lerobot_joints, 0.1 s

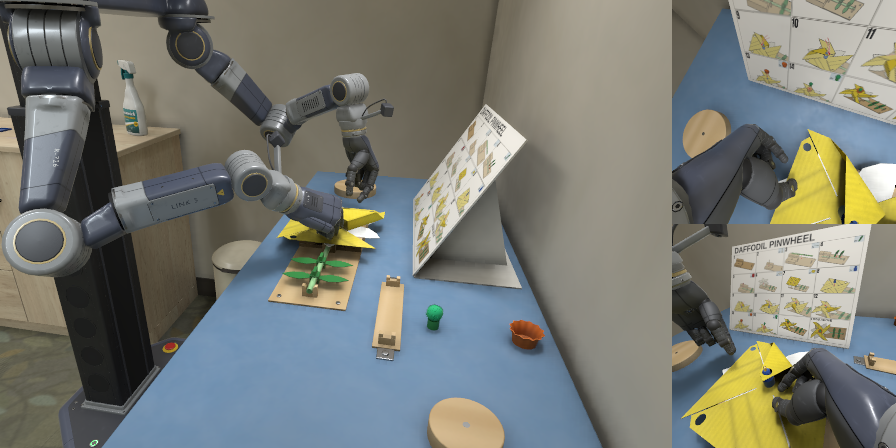R joints 65 31 -93 104 44 -47 41, 465 -25 828, -5 67 -74, 100 9 1, 1, tips 15 34 125, 16 58 126, 7 43 74, -9 40 66, -22 39 59. L joints 29 49 -57 86 40 -103 91, 510 115 848, -21 -53 -82, -53 -65 55, 14, tips 15 -26 124, 15 -67 125, 6 -43 74, -10 -40 66, -21 -39 59. Torso joints 539. Base. Camera 617 -838 1182, -14 91 -39, 99 17 3
{"right_j1.pos": 64.8, "right_j2.pos": 30.9, "right_j3.pos": -93.3, "right_j4.pos": 103.5, "right_j5.pos": 43.8, "right_j6.pos": -47.1, "right_j7.pos": 40.6, "right_grip.pos": 1, "right_thumb_x.pos": 15.1, "right_thumb_y.pos": 34.4, "right_thumb_z.pos": 124.7, "right_index_x.pos": 15.8, "right_index_y.pos": 58.0, "right_index_z.pos": 125.9, "right_middle_x.pos": 6.5, "right_middle_y.pos": 43.5, "right_middle_z.pos": 73.9, "right_ring_x.pos": -9.4, "right_ring_y.pos": 40.0, "right_ring_z.pos": 65.5, "right_little_x.pos": -21.5, "right_little_y.pos": 39.1, "right_little_z.pos": 59.0, "left_j1.pos": 28.8, "left_j2.pos": 49.3, "left_j3.pos": -57.4, "left_j4.pos": 86.4, "left_j5.pos": 39.5, "left_j6.pos": -103.2, "left_j7.pos": 91.2, "left_grip.pos": 14, "left_thumb_x.pos": 14.5, "left_thumb_y.pos": -26.4, "left_thumb_z.pos": 124.0, "left_index_x.pos": 15.2, "left_index_y.pos": -66.6, "left_index_z.pos": 125.2, "left_middle_x.pos": 5.9, "left_middle_y.pos": -43.4, "left_middle_z.pos": 74.1, "left_ring_x.pos": -9.9, "left_ring_y.pos": -40.2, "left_ring_z.pos": 65.7, "left_little_x.pos": -21.3, "left_little_y.pos": -38.8, "left_little_z.pos": 59.4, "t1.pos": 539.2, "forward.pos": 0.0, "left.pos": 0.0, "turn_left.pos": 0.0}

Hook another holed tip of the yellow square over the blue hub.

{"right_j1.pos": 64.7, "right_j2.pos": 30.6, "right_j3.pos": -93.5, "right_j4.pos": 103.0, "right_j5.pos": 43.5, "right_j6.pos": -46.9, "right_j7.pos": 40.4, "right_grip.pos": 2, "right_thumb_x.pos": 11.1, "right_thumb_y.pos": 34.4, "right_thumb_z.pos": 124.7, "right_index_x.pos": 15.7, "right_index_y.pos": 58.7, "right_index_z.pos": 126.5, "right_middle_x.pos": 6.5, "right_middle_y.pos": 43.8, "right_middle_z.pos": 73.6, "right_ring_x.pos": -9.4, "right_ring_y.pos": 40.0, "right_ring_z.pos": 65.6, "right_little_x.pos": -21.4, "right_little_y.pos": 39.1, "right_little_z.pos": 59.1, "left_j1.pos": 29.1, "left_j2.pos": 48.7, "left_j3.pos": -57.7, "left_j4.pos": 86.2, "left_j5.pos": 39.0, "left_j6.pos": -102.4, "left_j7.pos": 90.8, "left_grip.pos": 15, "left_thumb_x.pos": 14.6, "left_thumb_y.pos": -26.1, "left_thumb_z.pos": 124.0, "left_index_x.pos": 14.8, "left_index_y.pos": -67.0, "left_index_z.pos": 125.2, "left_middle_x.pos": 5.8, "left_middle_y.pos": -43.3, "left_middle_z.pos": 74.0, "left_ring_x.pos": -10.0, "left_ring_y.pos": -40.9, "left_ring_z.pos": 64.9, "left_little_x.pos": -21.1, "left_little_y.pos": -39.1, "left_little_z.pos": 58.7, "t1.pos": 538.9, "forward.pos": 0.0, "left.pos": 0.0, "turn_left.pos": 0.0}
